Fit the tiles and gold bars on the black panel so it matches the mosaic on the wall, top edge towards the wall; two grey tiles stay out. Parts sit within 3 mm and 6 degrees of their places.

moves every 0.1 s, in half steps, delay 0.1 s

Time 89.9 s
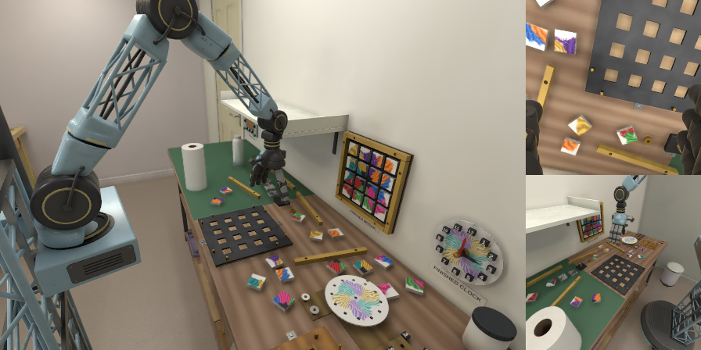C525 R510625492500600500443500582152t500408676i530590678m500590678r470590678e444479436

hold
R508500497503498500500
R524498492505496497500
R550498483511492497500
R575498476518488495500
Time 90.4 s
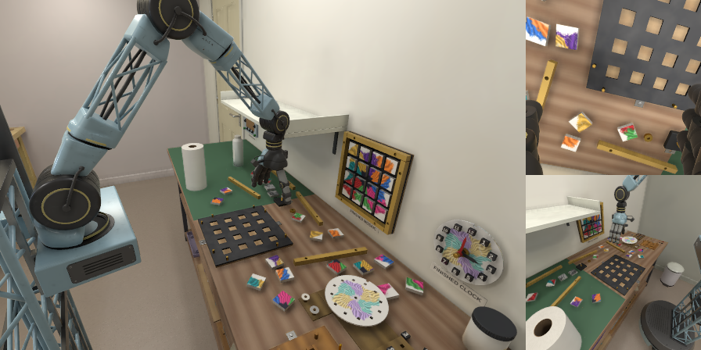C525 R514625491502600502442499581152t500408676i530590678m500590678r470590678e445479435

R590498468522486490500e541510448
R593498465523484489500e541512442
R589496467523484489500
R587496468523484489500
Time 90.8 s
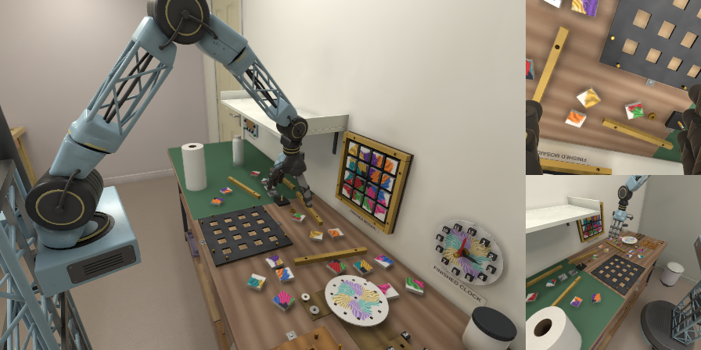C525 R532625485506598518433491573152t500408676i530590678m500590678r470590678e453482425

R584498466523486486500
R580498464523486486500
R573496463523486486500
R570498461522486485500
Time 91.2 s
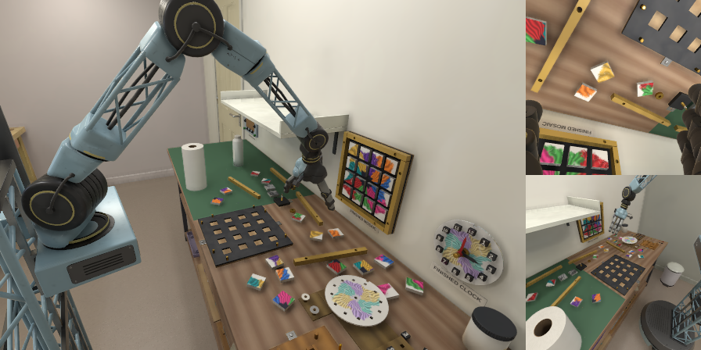C525 R549624478512593534424487564152t500408676i530590678m500590678r470590678e464487409

R566498459522486485500
R559498458522486485500
R551498457523486483500
R548498455523486483500
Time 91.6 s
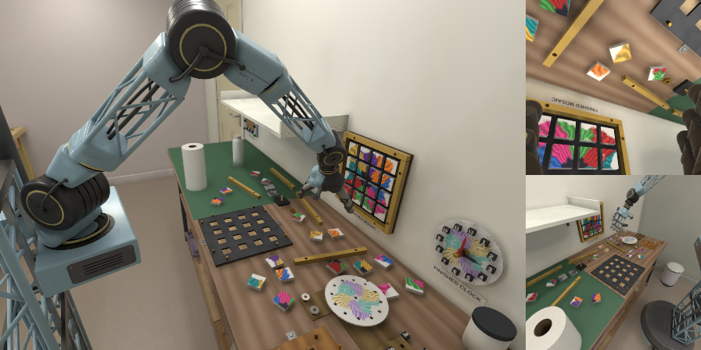C525 R563624470517586548416487553152t500408676i530590678m500590678r470590678e472494389

R541496451522488482500e522554385
R531498450522488482500e513556383
R526498450522488482500
R520500445522488482500
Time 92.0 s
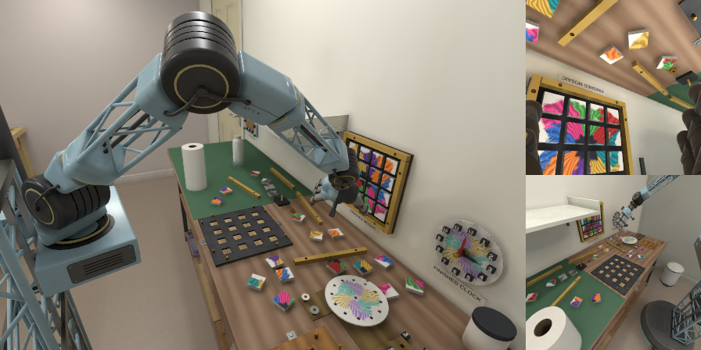C525 R571623460522575562410491543152t500408676i530590678m500590678r470590678e477505365

R512500441521488479500
R504498439521490479500
R493496430517492483500e471590367
R483496417511494491500e458582373
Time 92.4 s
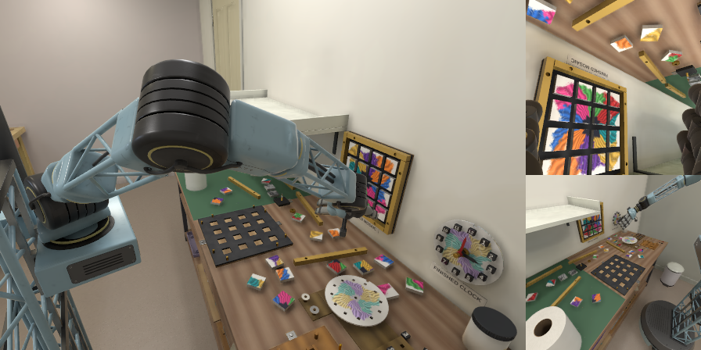C525 R573623448527562574406498535152t500408676i530590678m500590678r470590678e475521339

R469496408e443564384
R458494403e432552393
R443496401503500500500e421538402
R436496400e413520414
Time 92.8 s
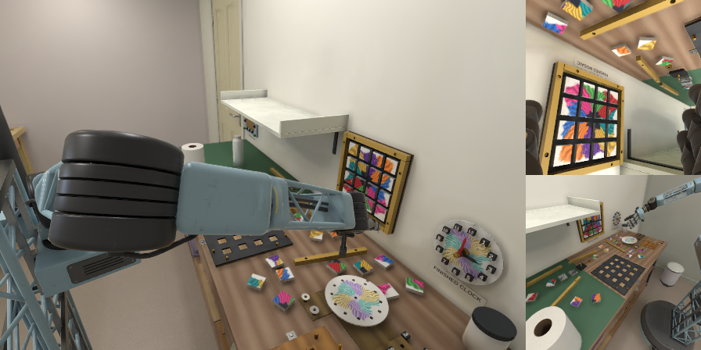C525 R566622428527559576406500533152t500408676i530590678m500590678r470590678e464534315

R426496396e405506423
R418498394e397498429
R418498403e401492443
R427498416499498501500e410488457
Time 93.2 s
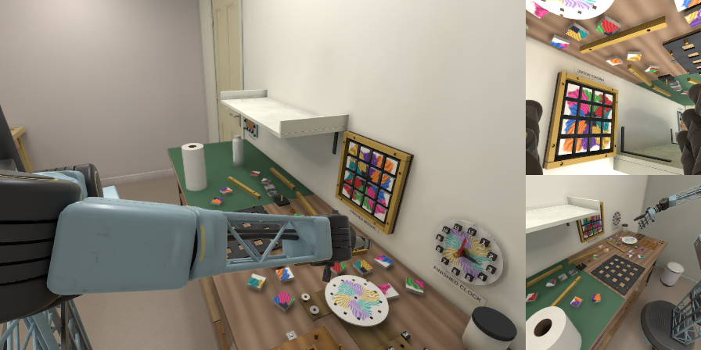C525 R550621406528558576406500534152t500408676i530590678m500590678r470590678e443536297

R447500439e432482474
R470500468e467486492
Re490490499
hold
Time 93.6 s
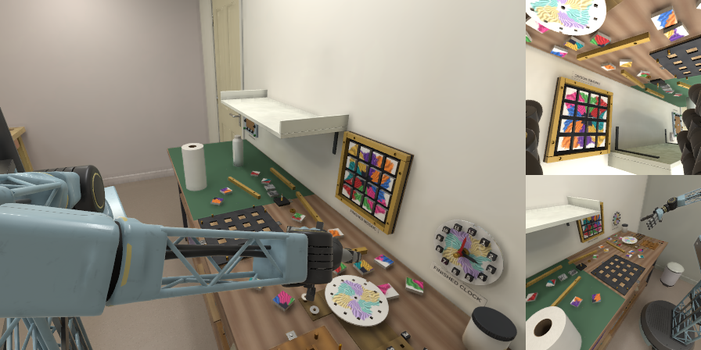C525 R540620395527559576406501533152t500408676i530590678m500590678r470590678e429533291

R501502501
hold
hold
Ri500504499r500504499
Ri500514494r500514494
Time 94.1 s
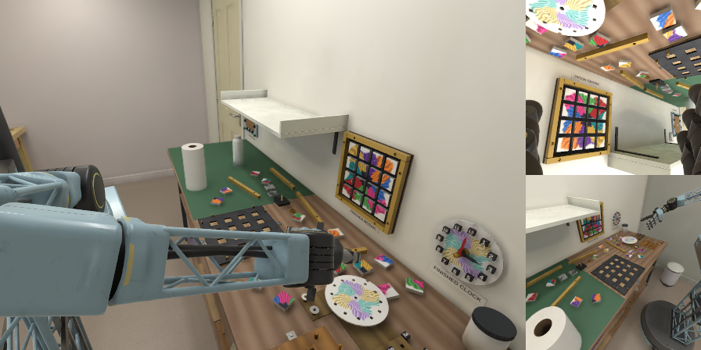C525 R540621395527559576406500533152t500408676i530590678m500590678r470590678e429533291

Ri500522488r500522488
Ri500522487r500522487
Ri500516489r500516489
Ri500513490r500513490
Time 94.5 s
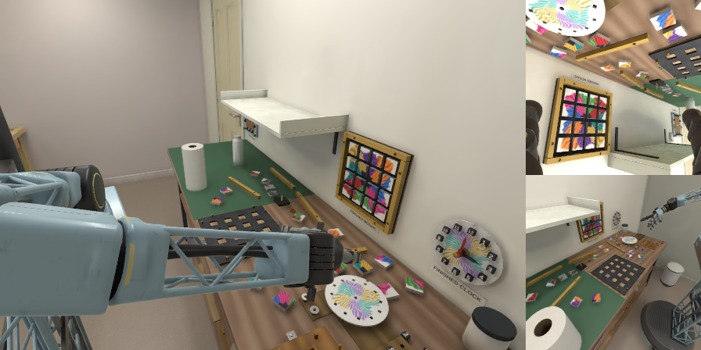C525 R540621395527559576406500533152t500407676i530610668m500590678r470610668e429533291

Ri500506495r500506495
Ri500509492r500509492
Rt500501500i500506495r500506495
R504502504t500504500m500496500
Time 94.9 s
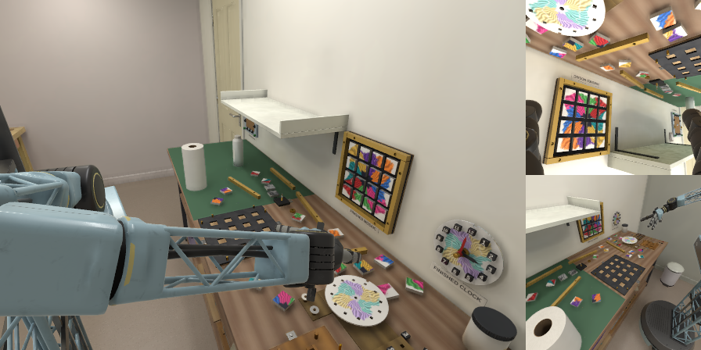C525 R540621395527559576406500533152t500407676i530621660m500590678r470621660e429533291

R509508508t500507500m500493500e510514498
R518518519t500510500m500490500e524532497
R528526528t500511500m500490500e532542497
R539534537t500510500m500489500e547554502
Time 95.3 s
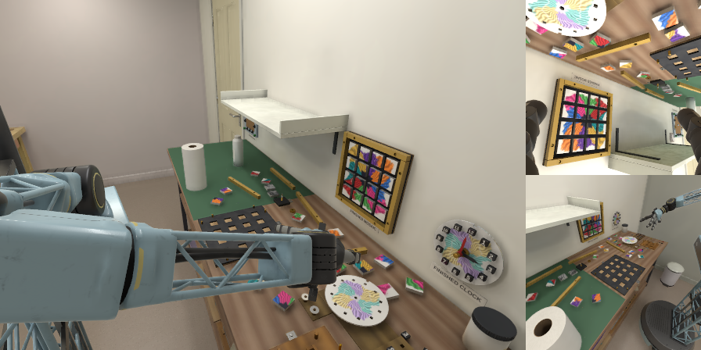C525 R542623397527559576406500533145t500414676i530625657m500583679r470625657e432536291

R548542543t500508499m500489499e557566505
R549546547t500506499m500490499e561574509
R551546548t500506500m500490500e559566515
R551546548t500506500m500490500
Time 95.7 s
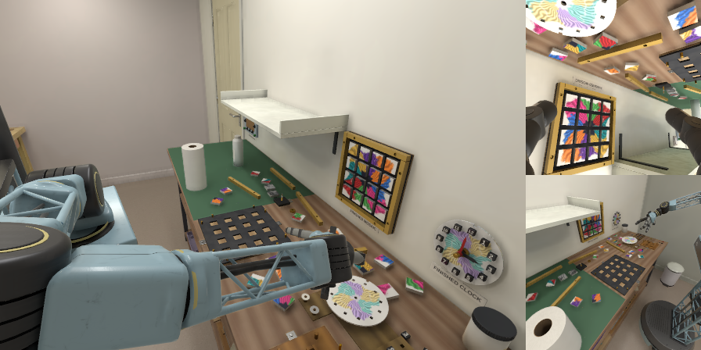C525 R552631405526559577405500532121t500425676i530625657m500569678r470625657e443550292

R551546548500502500500t500508500m500489500
R551548548496508510500t500509500m500490500
R551548548491518525500t500509500m500495500
R548540548488526535500t500509500m500496500
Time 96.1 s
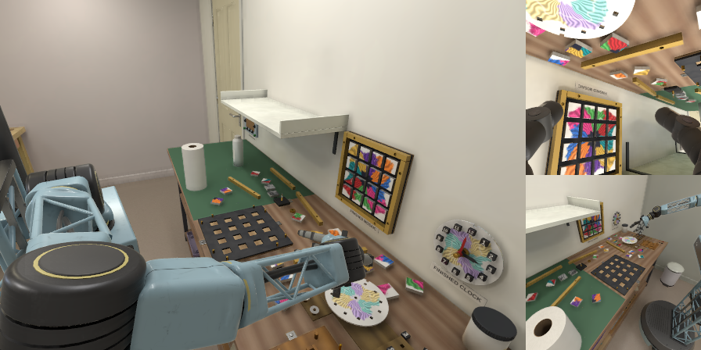C525 R562641415526560576406497534101t500432676i530625657m500557678r470625657e457558300

R541534544484532539500t500508500
R538532539481536542500t500499500m500496500e572416615
R539530537481538539500t500507500i500497502m500483499r500497502e566442610
R538532539479538538500t500500499i500500499m500500501r500500499e561464603
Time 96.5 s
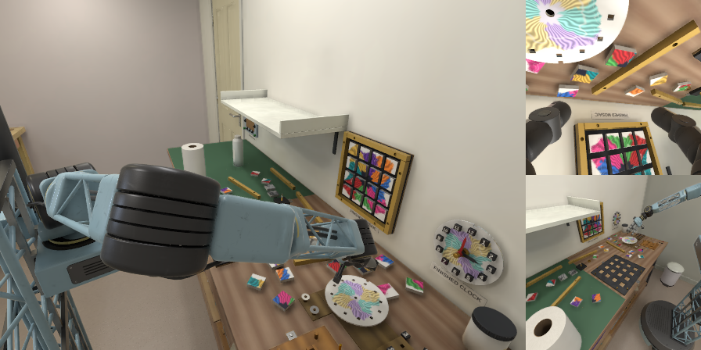C525 R572650424522574564420477555090t500440676i530625657m500553678r470625657e474543321

R538532539481540536500t500504499i500501499m500504500r500501499e558476603
R538532539479542535500t500504500m500507500e555488603
R538534539479542532500t500503500m500504499e552502600
R539534540476544530500e552518598
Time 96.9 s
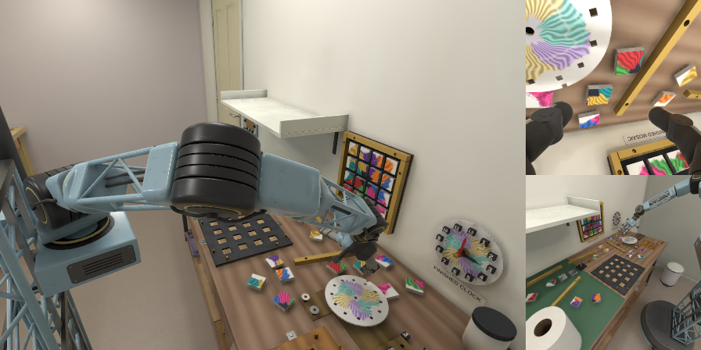C525 R580657432516586548447467578086t500443676i530625656m500552678r470625656e487539341

R541536542475548528500m500501500e549530598
R542536543475550526500e549544598
R542538543473552524500e547560598
R544538544472554523500e546574608
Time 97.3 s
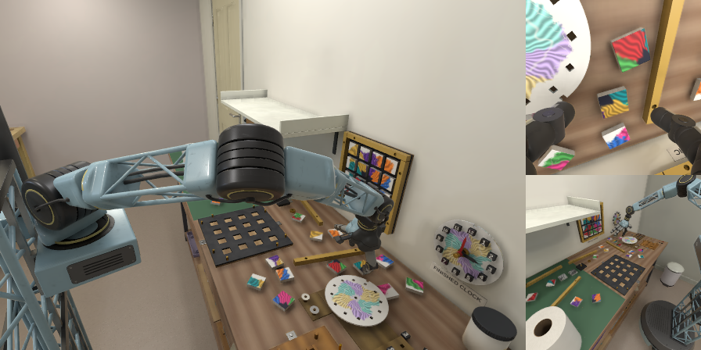C525 R589664440510595528484474595085t500444676i530625657m500553678r470625657e497546361

R541536542471552520500e538570617
R538530539474548514500
R527526530479536508500
R517524517485524505500e507528579
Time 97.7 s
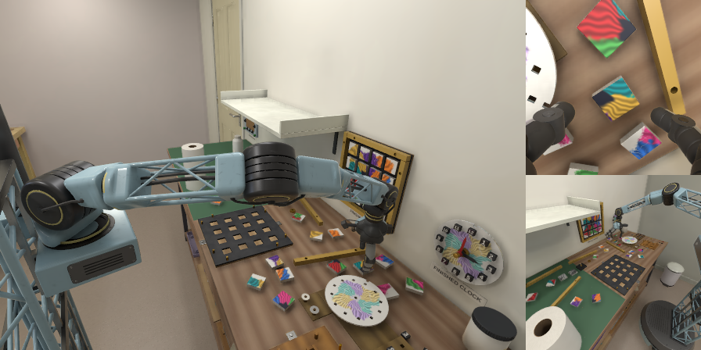C525 R598671448502600507523493597085t500444676i530625657m500553678r470625657e505560385

R507518507e505516545
R503508503497504500500
hold
hold
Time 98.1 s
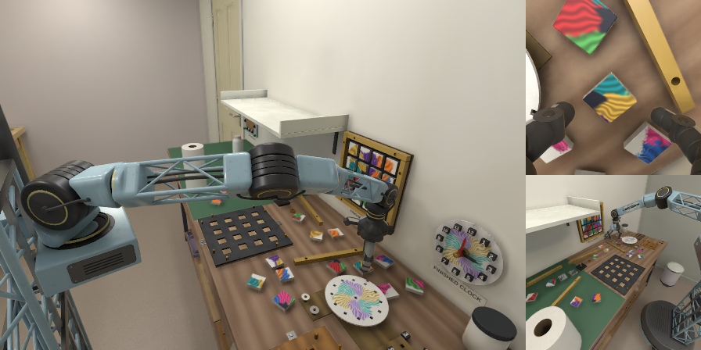C525 R600675451500600500534500594085t500444676i530625657m500553678r470625657e507565396

R499512499
R496524496
R496532496
R498532496
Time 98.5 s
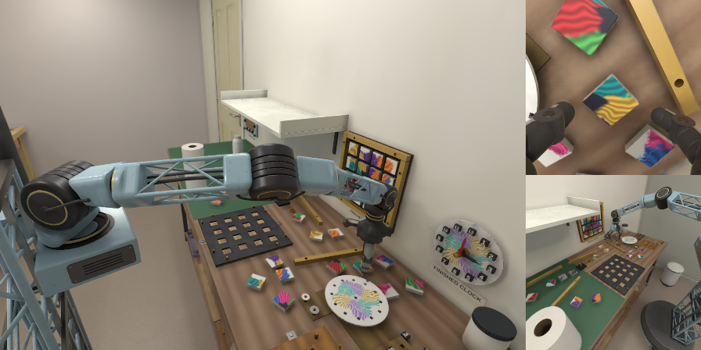C525 R599677450500600500534500594085t500444676i530625657m500553678r470625657e507566396

R499528499
R499520499
R500510500
hold
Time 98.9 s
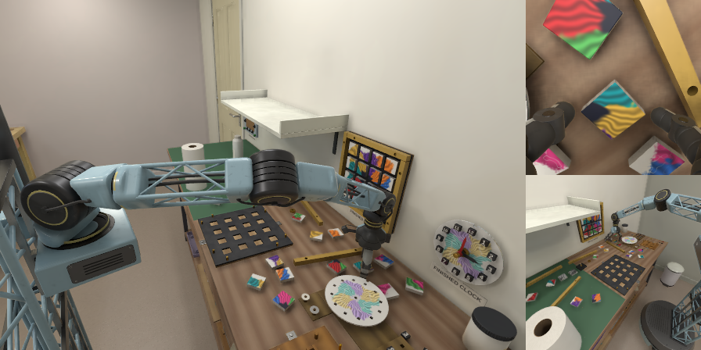C525 R599683450500600500534500594085t500444676i530625657m500553678r470625657e507569397

hold
hold
Rt500504500m500496500
R499498501t500507500m500495500
Rt500505500m500495500
